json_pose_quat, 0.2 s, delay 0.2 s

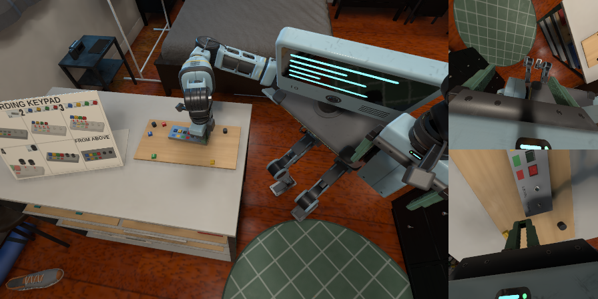R 500 -236 72, 0 0 -100, -77 -63 0, 13. L 355 248 373, 0 0 -100, 0 -100 0, 110. Base. Camera 693 236 766, -27 -47 -84, -83 56 -4
{"right": {"position": [0.500, -0.236, 0.072], "rotation": [0.000, -0.904, 0.428, 0.000], "gripper": 0.013}, "left": {"position": [0.355, 0.248, 0.373], "rotation": [0.000, 1.000, 0.000, 0.000], "gripper": 0.110}, "base": [0.000, 0.000, 0.000]}

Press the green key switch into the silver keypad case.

{"right": {"position": [0.529, -0.312, 0.072], "rotation": [-0.001, -0.911, 0.412, -0.001], "gripper": 0.000}}
